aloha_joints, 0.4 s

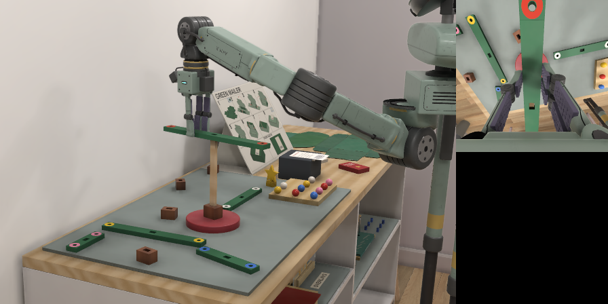R joints -44 113 75 80 69 108 -6, 757 5 251, -1 0 -100, -58 -81 0, 29. Torso joints 609. Base. Camera 543 1618 585, 8 -97 -24, -100 -9 2
[-0.776, 1.971, 1.309, 1.394, 1.199, 1.887, -0.108, 0.24, 0.609, 0.000, 0.000, 0.000]

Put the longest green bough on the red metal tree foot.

[-0.783, 1.957, 1.316, 1.415, 1.206, 1.871, -0.115, 0.17, 0.608, 0.000, 0.000, 0.000]
